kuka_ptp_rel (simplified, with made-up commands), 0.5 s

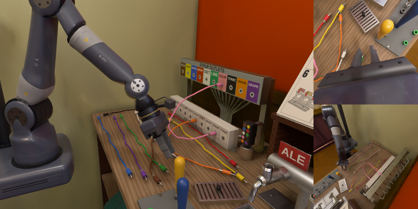R joints 31 26 105 -28 22 32, 445 -278 975, 32 -40 -86, -66 -74 10, 26. Torso joints 518. Base. Camera 164 -813 1335, 39 86 -32, 91 -41 0

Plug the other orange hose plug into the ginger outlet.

PTP_REL {A1 -8.06, A2 17.70, A3 -23.12, A4 -17.14, A5 11.44, A6 29.06}
